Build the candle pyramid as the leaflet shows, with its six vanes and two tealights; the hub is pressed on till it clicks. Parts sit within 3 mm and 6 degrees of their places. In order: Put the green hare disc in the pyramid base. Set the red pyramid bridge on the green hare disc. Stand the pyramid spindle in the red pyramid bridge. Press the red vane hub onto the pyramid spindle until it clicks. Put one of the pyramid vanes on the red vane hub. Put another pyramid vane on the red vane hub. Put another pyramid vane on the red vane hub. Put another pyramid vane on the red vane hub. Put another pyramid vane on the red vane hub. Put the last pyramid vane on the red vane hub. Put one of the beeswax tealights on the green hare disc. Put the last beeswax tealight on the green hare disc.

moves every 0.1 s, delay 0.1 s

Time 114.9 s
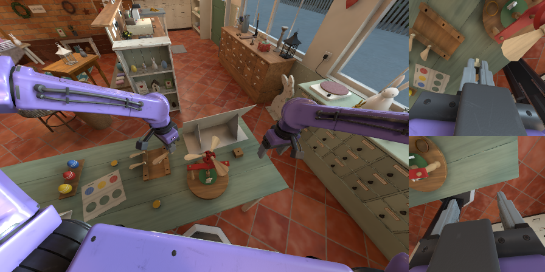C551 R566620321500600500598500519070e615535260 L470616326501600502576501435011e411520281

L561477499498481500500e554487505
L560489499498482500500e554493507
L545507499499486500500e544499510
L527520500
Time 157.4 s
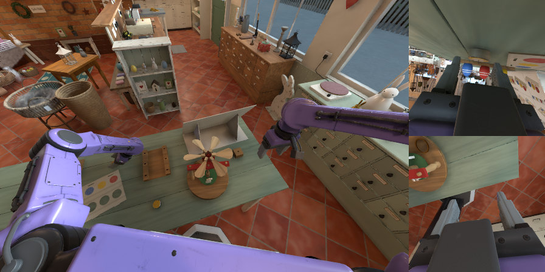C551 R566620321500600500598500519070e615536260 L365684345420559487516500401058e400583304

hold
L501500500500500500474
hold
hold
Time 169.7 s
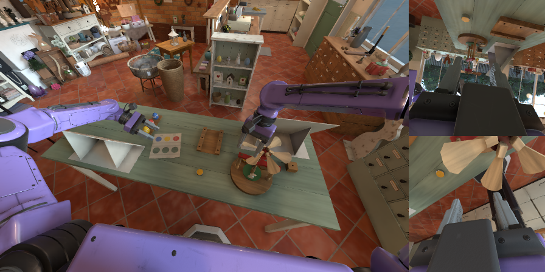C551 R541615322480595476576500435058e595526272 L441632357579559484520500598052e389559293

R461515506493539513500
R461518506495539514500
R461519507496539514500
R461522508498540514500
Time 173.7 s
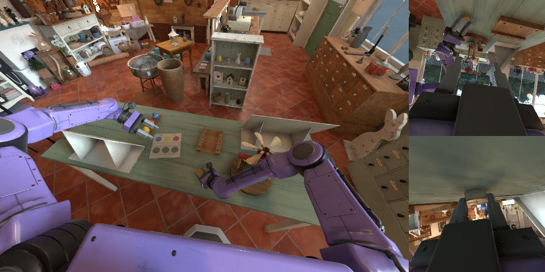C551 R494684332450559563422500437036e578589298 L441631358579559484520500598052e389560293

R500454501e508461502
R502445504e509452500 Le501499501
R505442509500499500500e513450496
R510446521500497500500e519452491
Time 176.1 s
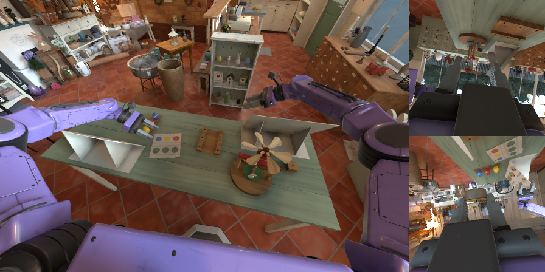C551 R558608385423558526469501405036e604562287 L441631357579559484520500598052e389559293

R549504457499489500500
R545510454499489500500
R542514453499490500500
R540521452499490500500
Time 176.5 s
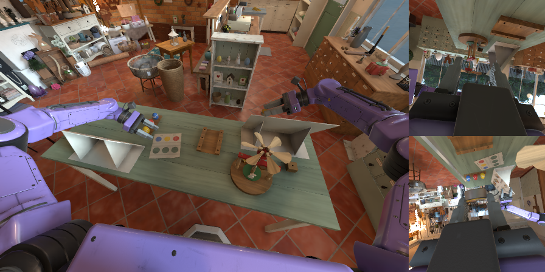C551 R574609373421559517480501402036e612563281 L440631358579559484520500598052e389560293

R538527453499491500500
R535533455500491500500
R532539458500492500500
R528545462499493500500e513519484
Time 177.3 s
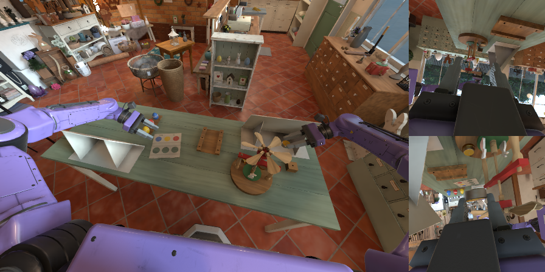C551 R598635344419559502497500400036e625572267 L441631358579559484520500598052e389559293

R508563489
R503563494500499500500
R498560497
R488549499
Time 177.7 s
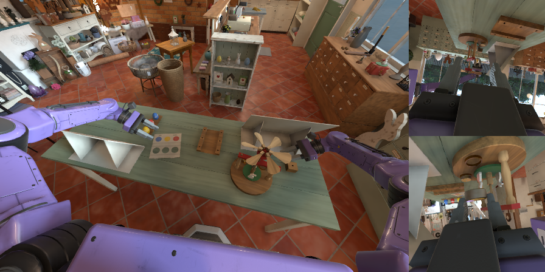C551 R602658339419559500501500400036e621584271 L441632358579559484520500598052e389560293

R480534501
R482518501
hold
hold
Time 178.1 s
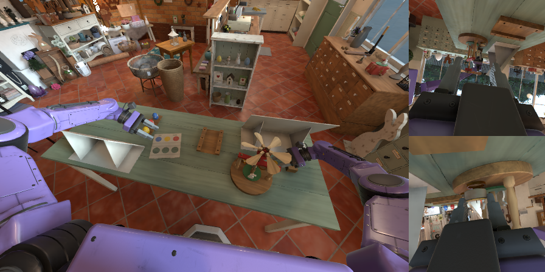C551 R596673339419559500501500400036e617592275 L441632358579559484520500598052e389560293

hold
hold
hold
R490500500500500497500
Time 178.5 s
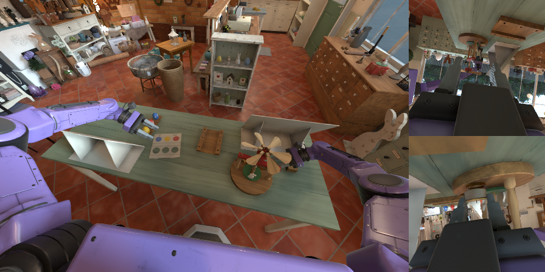C551 R596673339419559500500500400036e617592275 L440632358579559484520500598052e389560293

R480501500500500495500
R474502500500500494500
R475503500500500494500
R479503500500500495500
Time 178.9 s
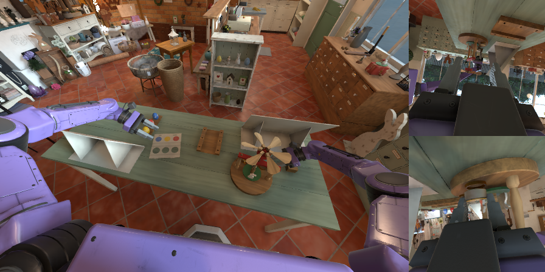C551 R590673339422562500500500400036e618588274 L441632358579559484520500598052e389560293

R484503500500500496500
R491505500500500497500
R496507500
R498508500
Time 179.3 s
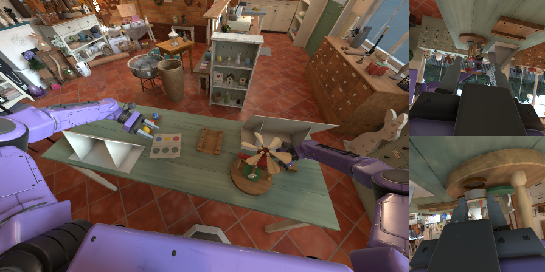C551 R584675339426567500500500400036e619585274 L441632358579559484520500598052e389560293

R499507500
R498505500
R498503500
R498502500500500502500
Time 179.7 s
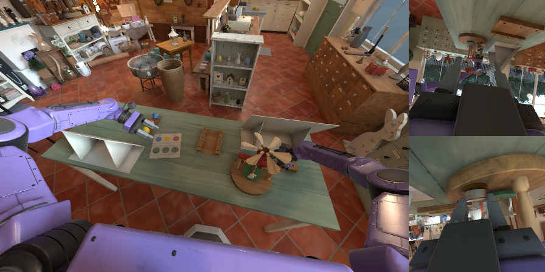C551 R583677339426567500501500400036e618586275 L441632358579559484520500598052e389560293

R500502500500500504500
R501502500500500507500
R502502500500500509500
R502501500500500507500
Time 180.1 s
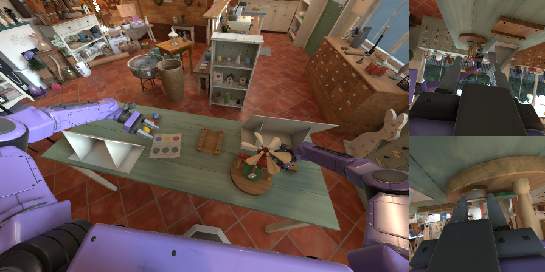C551 R583678339422563500501500400036e616590276 L441632358579559484520500598052e389560293

hold
hold
hold
R500500500500500500516
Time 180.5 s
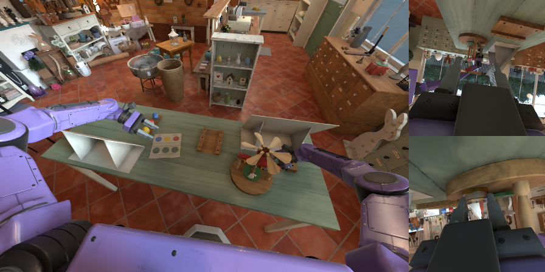C551 R584678339419559500501500400036e615592276 L441632358579559484520500598052e389560293

hold
hold
hold
R504496500
R513488500
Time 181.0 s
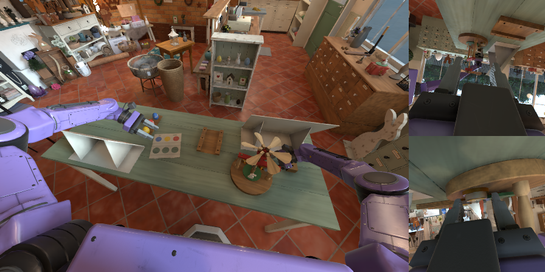C551 R584678339419559500501500400052e615592276 L441632358579559484520500598052e389560293

R524483500
R533485499
R531491499
R519497500
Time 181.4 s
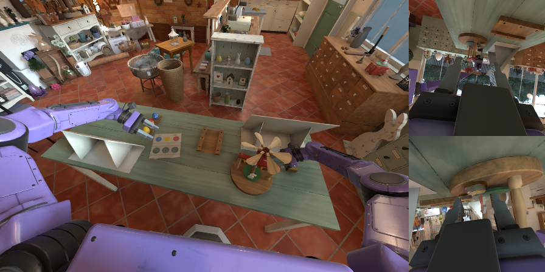C551 R593673339419559500500500400052e617591275 L441632358579559484520500598052e389560293

hold
R500500500
hold
hold
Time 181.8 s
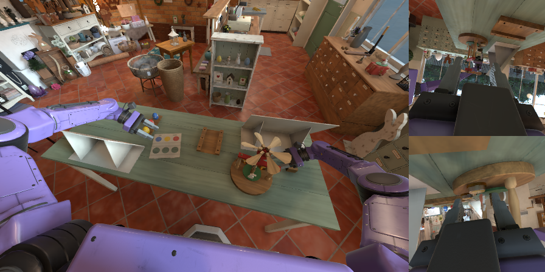C551 R596673339419559500501500400052e616592275 L441632357579559484520500598052e389560293

R512489500 L500500500500500500540
R523477499 L500500500500500500540
R530463496 L500500500500500500521
R530455490500500500540e520476482
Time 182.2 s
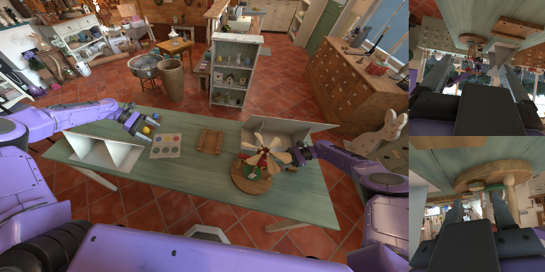C551 R599669339419559500500500400052e617590274 L440632358579559484520500598092e389560293

R533453484500500500540e522476477
R537457480500500501536e519482476 L500499499
R537468481
R531480484
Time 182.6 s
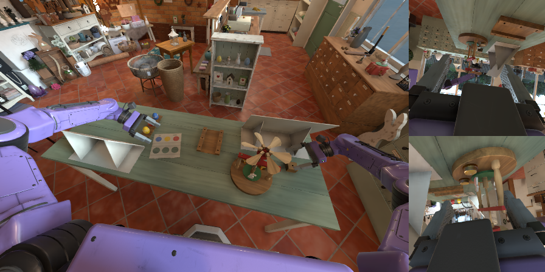C551 R612654335419559500500500400094e624582267 L441632358579559484520500598094e389560293

R519490491
hold
R501499499500499500500
hold
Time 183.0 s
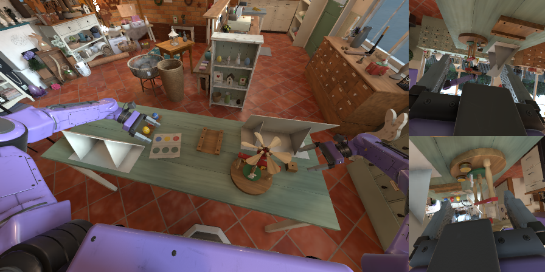C551 R620648330419559500500500400094e626580264 L440631357579559484520500598094e389559293

hold
hold
hold
hold
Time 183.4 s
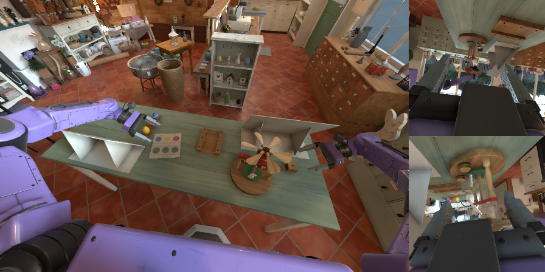C551 R620648330419559500501500400094e626581264 L441631358579559484520500598094e389559293

hold
hold
hold
hold
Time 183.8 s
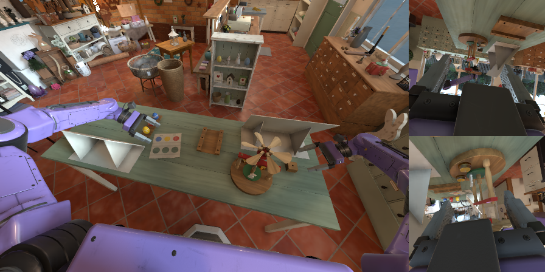C551 R620648330419559500501500400094e626581264 L441631358579559484520500598094e389559293

done
